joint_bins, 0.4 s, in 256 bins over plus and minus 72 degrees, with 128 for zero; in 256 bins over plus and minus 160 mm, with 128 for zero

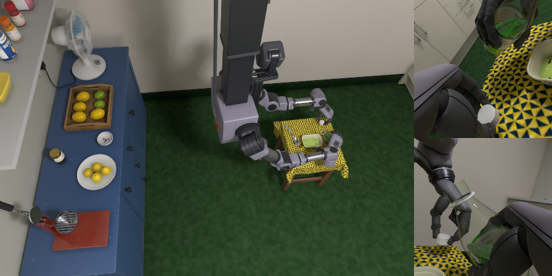R joints 32 0 58 78 -56 -65, 657 -47 537, 23 68 -70, 62 45 64, 28, tips 15 21 123, 22 63 124, 5 64 124, -13 73 121, -35 78 110. L joints 43 -12 51 16 -65 -42, 669 81 509, 0 0 -100, -70 71 0, 21, tips 15 -27 123, 22 -64 125, 5 -60 125, -12 -43 56, -28 -40 51. Torso joints 145. Base. Camera -301 -901 2291, 9 49 -87, 98 -20 -1

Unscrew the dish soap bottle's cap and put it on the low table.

125 128 133 131 129 117 34 128 128 128 128 128 128 128 128 128 128 128 128 128 128 128 130 129 118 130 136 125 17 128 128 128 128 128 128 128 128 128 128 128 128 128 128 128 128 128 128 128
